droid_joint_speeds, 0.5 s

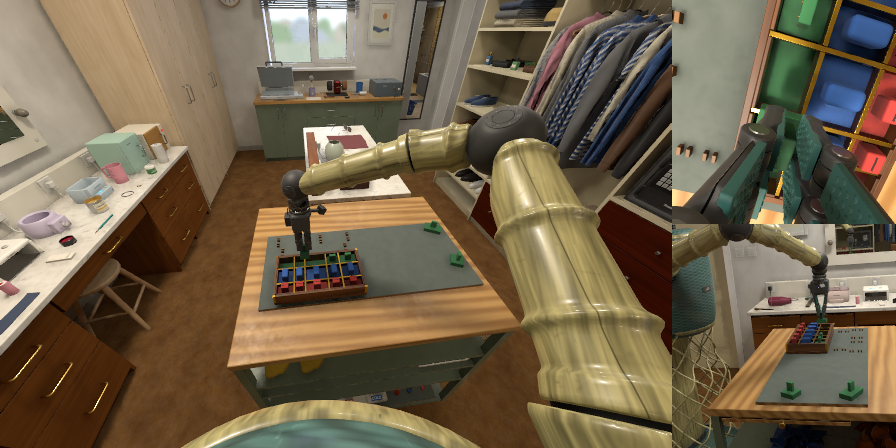R joints 110 6 62 91 112 66 -26, 709 171 149, -1 -1 -100, -98 -20 1, 11. Torso joints 721. Base. Camera 135 8 720, 77 7 -63, 9 -100 0

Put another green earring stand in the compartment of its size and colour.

[-0.05, -0.08, 0.00, -0.07, -0.01, -0.02, 0.00, 1.00, 0.000, 0.000, 0.000, 0.000]
